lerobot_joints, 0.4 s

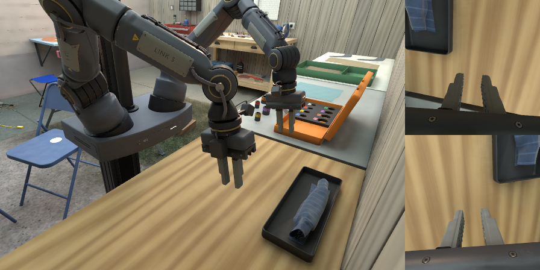R joints 1 43 17 84 -43 53 -57, 583 -150 940, 21 0 -98, 98 2 21, 24. L joints 4 40 15 87 -41 51 -60, 575 190 941, 21 0 -98, -98 -2 -21, 24. Torso joints 520. Base. Camera 801 -538 1293, -55 69 -47, 78 63 2
{"right_j1.pos": 1.2, "right_j2.pos": 43.4, "right_j3.pos": 16.7, "right_j4.pos": 83.9, "right_j5.pos": -43.2, "right_j6.pos": 52.7, "right_j7.pos": -56.9, "right_grip.pos": 22, "left_j1.pos": 4.5, "left_j2.pos": 39.9, "left_j3.pos": 14.5, "left_j4.pos": 86.5, "left_j5.pos": -40.6, "left_j6.pos": 50.8, "left_j7.pos": -59.6, "left_grip.pos": 22, "t1.pos": 520.1, "forward.pos": 0.0, "left.pos": 0.0, "turn_left.pos": 0.0}

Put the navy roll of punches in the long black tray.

{"done": true}
